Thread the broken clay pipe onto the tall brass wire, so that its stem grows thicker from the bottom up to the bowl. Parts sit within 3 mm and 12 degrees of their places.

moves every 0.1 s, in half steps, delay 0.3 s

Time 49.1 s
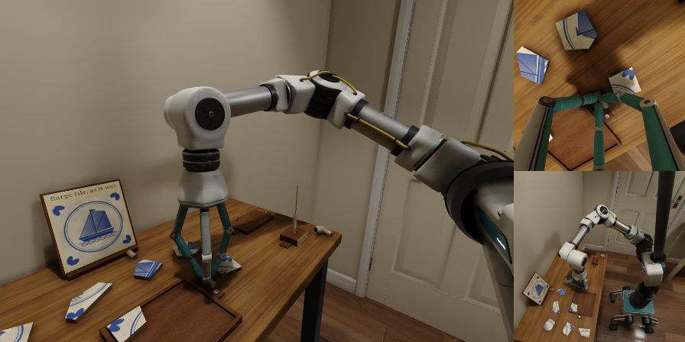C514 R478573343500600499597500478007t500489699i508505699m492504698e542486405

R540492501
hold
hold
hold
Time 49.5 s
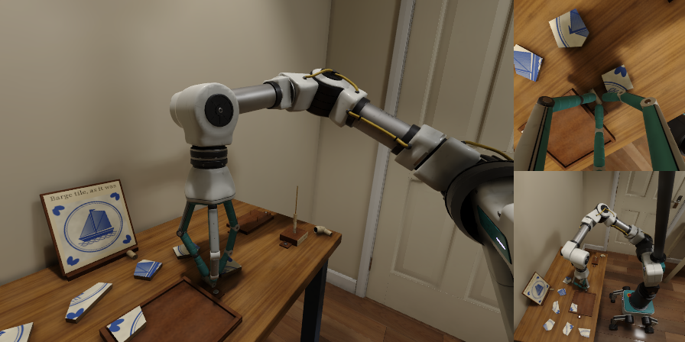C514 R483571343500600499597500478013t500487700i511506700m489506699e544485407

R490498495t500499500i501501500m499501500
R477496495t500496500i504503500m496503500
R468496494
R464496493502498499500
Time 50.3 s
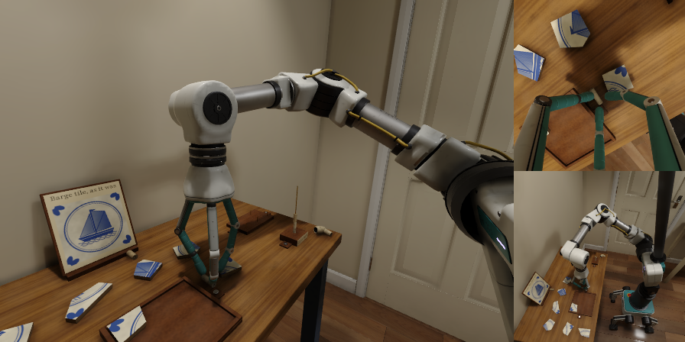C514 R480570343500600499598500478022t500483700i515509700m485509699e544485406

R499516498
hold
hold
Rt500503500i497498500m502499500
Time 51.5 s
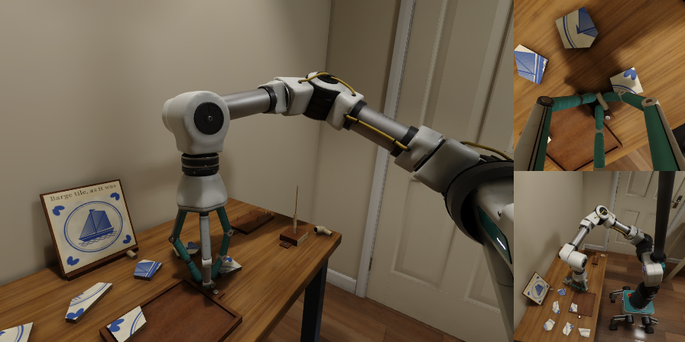C514 R478574342500600500598500478013t500487699i511507699m488506698e541487404

Rt500503499m503499499
Rt500502500
Ri496497499m502500500
Rt500501500i497498499m501501500
R496500501t500500499i498498500m499501501
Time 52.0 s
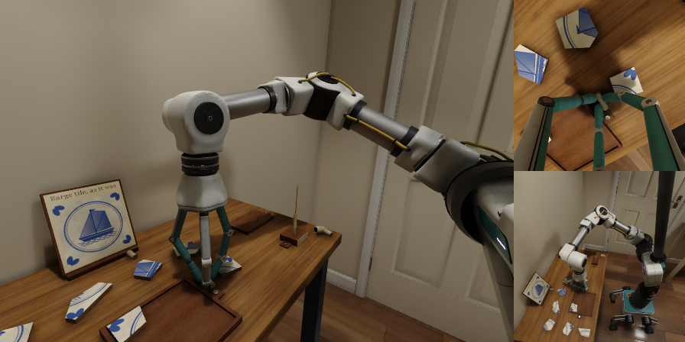C514 R478574342500600500598500478010t500489698i510506699m490505698e541487404

R491500510t500499500i499499500m499502501
R482500517
R476500523
R475500525
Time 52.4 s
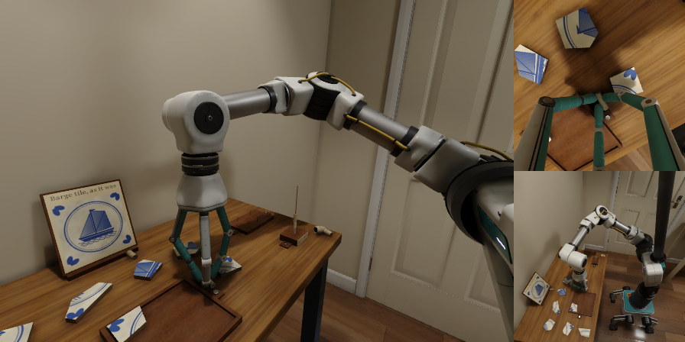C514 R478574342500600500598500478010t500489699i511507699m490505698e541487404

R474500528m499501500
R476500529i499499500
R481500530i500499500
R484500529
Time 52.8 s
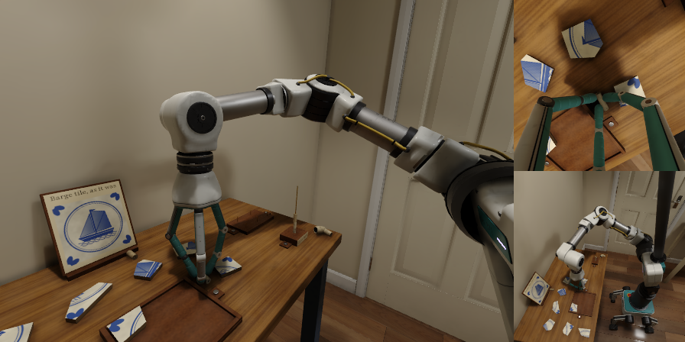C514 R475574346500600500598500478012t500488699i511507699m489505699e541489405

R490498527i499498499m501501500
R494498519t500501500i498498499m501500500
R498498511i497498499m502500500
Rt500502500i496497499m503499500
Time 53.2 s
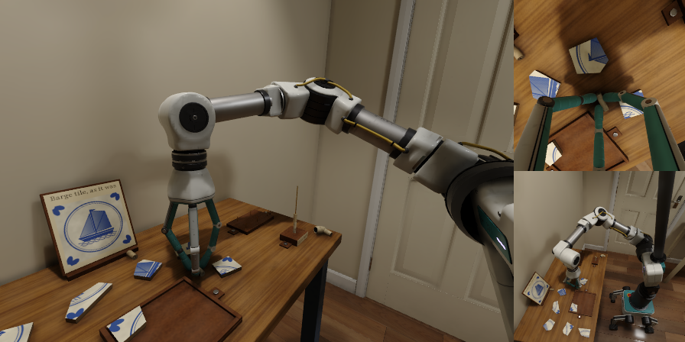C514 R471574351500600500598500478013t500488699i511507699m488506699e541490406

Rt500501500i497498499m502500500
Ri498498500m501501500
Rt500499500i499499500m500501500
R502500499
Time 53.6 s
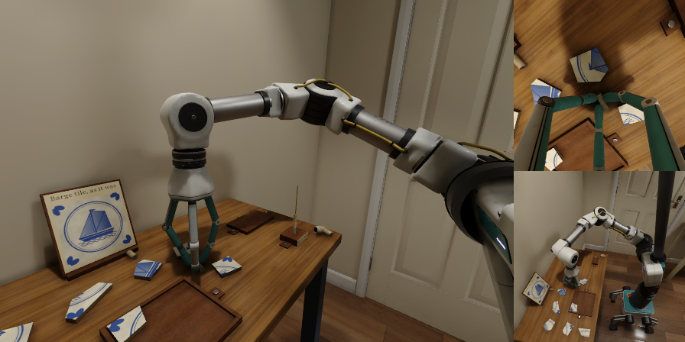C514 R470574354500600500598500478011t500489699i511507699m489505699e541491407

R506500506m499501500
R511500515500498500500
R519498525
R525498530500496500500
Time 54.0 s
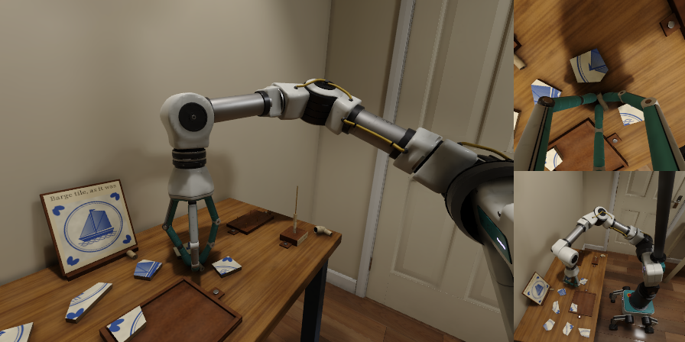C514 R470574354500600500598500478012t500488699i511507700m489506699e541491407

R528498533500494500500i500499499
R528500533e525498530
R526500533500494500500
R526498533t500501500i498499500m501501500
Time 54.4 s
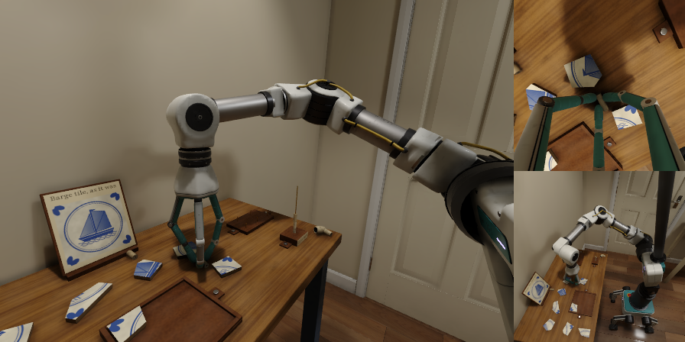C514 R473574357500600500598500479013t500488699i511507700m488506699e544491411

R522498528502496499500t500502499i496498499m503499499
R518498523t500503499i495497499m504499499
R513500513502498499500t500500499i498498499m502500499
Rt500496501i502501500m498502501
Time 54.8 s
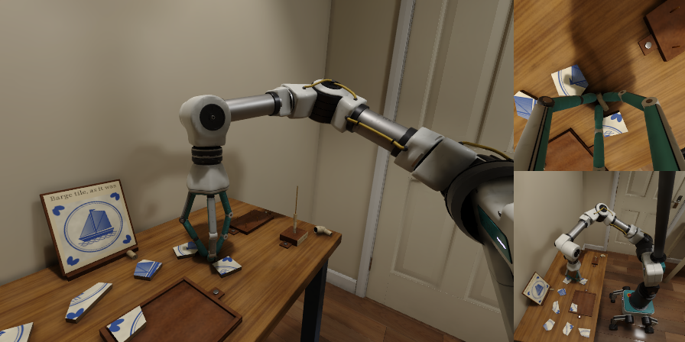C514 R477574363500600500598500482013t500488699i511507699m488506699e549490416

Rt500494501i504502500m496504501
Rt500495501i504503501m496504501
hold
Rt500497500i501501500m498501500
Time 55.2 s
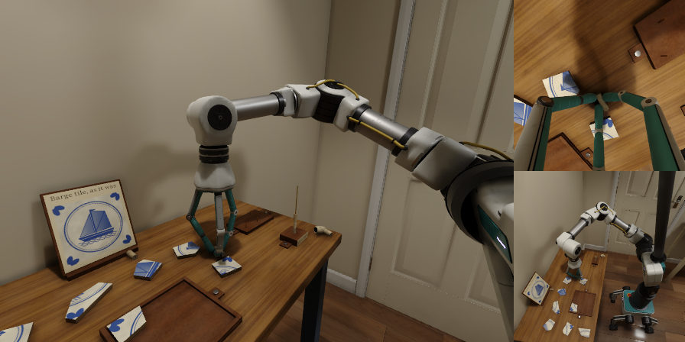C514 R479574366500600500599500484013t500487699i511507699m489505699e551489418

hold
Ri502500500
Ri501500500
Ri499499500m501499500
Rt500504499i494496498m506497498
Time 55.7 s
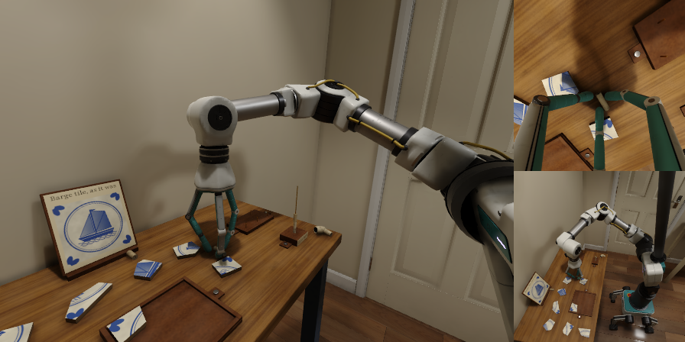C514 R479574366500600500599500484023t500481699i515509699m485509699e551489418

hold
R499490498501500502500t500500501i502502501m498501501
R497476497t500498501i505503502
R494468496502502506500m496502502
Ri501501500
hold
